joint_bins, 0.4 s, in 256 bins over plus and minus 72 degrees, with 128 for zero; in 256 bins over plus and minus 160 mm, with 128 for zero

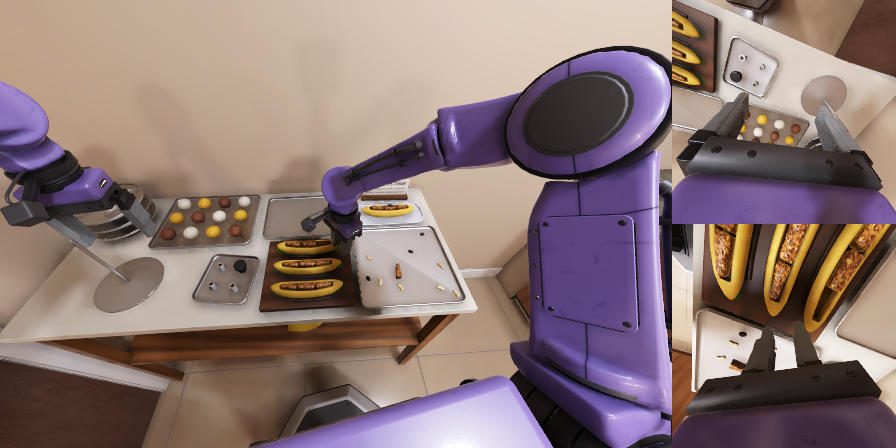R joints 142 7 26 103 -14 -55 117, 486 -113 87, 0 1 -100, 91 42 0, 28. L joints 168 16 0 98 7 -84 27, 480 320 265, 0 0 -100, 0 100 0, 94. Torso joints 677. Base. Camera 127 -17 591, 65 -15 -74, -22 -98 0

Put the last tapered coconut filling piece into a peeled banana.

140 163 114 152 96 126 79 77 128 128 128 128 128 128 128 255 128 128 128 128
